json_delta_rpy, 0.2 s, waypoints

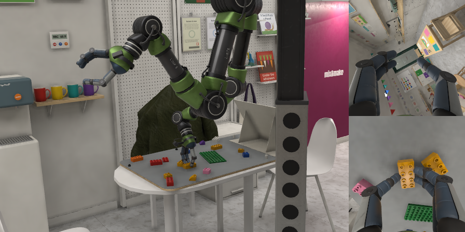R 384 -254 769, 0 0 -100, 71 -71 0, 26, tips 0 -21 144, 12 22 146, -12 22 146. L 491 550 1322, 91 28 -29, -39 38 -84, 43, tips 0 30 145, 12 -29 146, -12 -29 146. Base. Camera -111 1639 1422, 28 -94 -20, -96 -28 -4

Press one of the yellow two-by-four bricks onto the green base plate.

{"right": {"position": {"x": -7.8, "y": -12.8, "z": 23.5}, "rotation": {"roll": 0.0, "pitch": 0.1, "yaw": -5.0}, "grip": 0.09, "thumb": {"thumb_x": 0.0, "thumb_y": 18.6, "thumb_z": -7.2}, "index": {"index_x": 0.0, "index_y": -15.9, "index_z": -6.0}, "middle": {"middle_x": 0.0, "middle_y": -15.9, "middle_z": -6.0}}, "left": {"position": {"x": 0.0, "y": 0.2, "z": 0.0}, "thumb": {"thumb_x": 0.0, "thumb_y": -0.2, "thumb_z": 0.2}, "index": {"index_x": 0.0, "index_y": -0.4, "index_z": 0.1}, "middle": {"middle_x": 0.0, "middle_y": -0.4, "middle_z": 0.1}}, "base": {"forward": 0.0, "left": 0.1, "turn_left": 0.0}}
